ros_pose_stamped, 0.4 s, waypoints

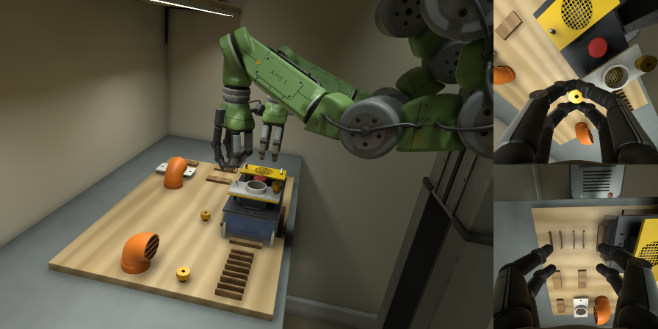R 353 -190 137, 0 1 -100, 0 100 1, 67, tips 18 -42 146, 18 42 146, -18 42 146, -18 -41 147. L 424 36 173, 0 -1 -100, -80 60 -1, 0, tips 18 4 146, 18 -3 145, -18 -2 145, -18 5 146. Base. Camera 277 735 473, 14 -91 -39, -98 -19 10
right_pose: {position: {x: 0.3527, y: -0.1900, z: 0.1366}, orientation: {x: 0.000, y: -1.000, z: -0.004, w: 0.000}}
right_gripper: {position: 0.0673}
right_thumb: {thumb_x: 0.0184, thumb_y: -0.0416, thumb_z: 0.1464}
right_index: {index_x: 0.0184, index_y: 0.0417, index_z: 0.1463}
right_middle: {middle_x: -0.0184, middle_y: 0.0416, middle_z: 0.1464}
right_ring: {ring_x: -0.0184, ring_y: -0.0415, ring_z: 0.1466}
left_pose: {position: {x: 0.4236, y: 0.0360, z: 0.1728}, orientation: {x: 0.447, y: -0.895, z: 0.004, w: 0.000}}
left_gripper: {position: 0.0000}
left_thumb: {thumb_x: 0.0185, thumb_y: 0.0039, thumb_z: 0.1459}
left_index: {index_x: 0.0184, index_y: -0.0033, index_z: 0.1451}
left_middle: {middle_x: -0.0184, middle_y: -0.0019, middle_z: 0.1451}
left_ring: {ring_x: -0.0184, ring_y: 0.0047, ring_z: 0.1458}
base: {forward: 0.0000, left: 0.0000, turn_left: 0.000}

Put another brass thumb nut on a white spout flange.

right_pose: {position: {x: 0.3529, y: -0.1902, z: 0.1365}, orientation: {x: 0.000, y: -1.000, z: -0.004, w: 0.000}}
right_gripper: {position: 0.0676}
right_thumb: {thumb_x: 0.0184, thumb_y: -0.0418, thumb_z: 0.1465}
right_index: {index_x: 0.0184, index_y: 0.0414, index_z: 0.1463}
right_middle: {middle_x: -0.0184, middle_y: 0.0414, middle_z: 0.1464}
right_ring: {ring_x: -0.0184, ring_y: -0.0418, ring_z: 0.1467}
left_pose: {position: {x: 0.4002, y: 0.0630, z: 0.1734}, orientation: {x: 0.688, y: -0.726, z: 0.002, w: 0.002}}
left_thumb: {thumb_x: 0.0180, thumb_y: -0.0113, thumb_z: 0.1377}
left_index: {index_x: 0.0184, index_y: 0.0176, index_z: 0.1330}
left_middle: {middle_x: -0.0184, middle_y: 0.0198, middle_z: 0.1322}
left_ring: {ring_x: -0.0184, ring_y: -0.0183, ring_z: 0.1327}
base: {forward: 0.0001, left: 0.0000, turn_left: 0.000}
